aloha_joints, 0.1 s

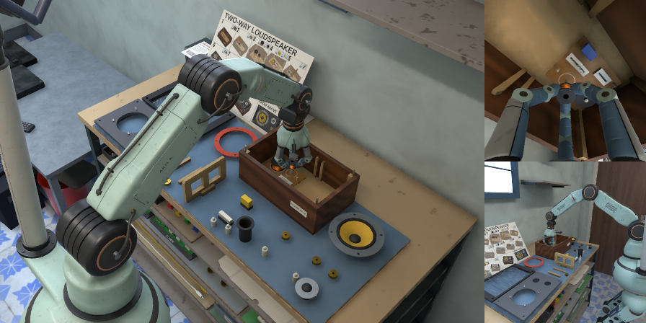R joints -4 45 76 -2 47 -100, 610 37 75, 8 -1 -100, -26 97 -3, 19, tips 0 -17 145, 16 9 146, -15 9 145. Torso joints 288. Base. Camera -233 -644 1115, 49 52 -70, 73 -68 0
[-0.064, 0.794, 1.329, -0.030, 0.820, -1.750, 0.13, 0.000, -0.017, 0.145, 0.016, 0.009, 0.146, -0.015, 0.009, 0.145, 0.288, 0.000, 0.000, 0.000]

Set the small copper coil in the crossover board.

[-0.063, 0.815, 1.325, -0.020, 0.809, -1.757, 0.03, 0.000, -0.003, 0.138, -0.004, -0.003, 0.135, 0.004, -0.001, 0.135, 0.288, 0.000, 0.000, 0.000]
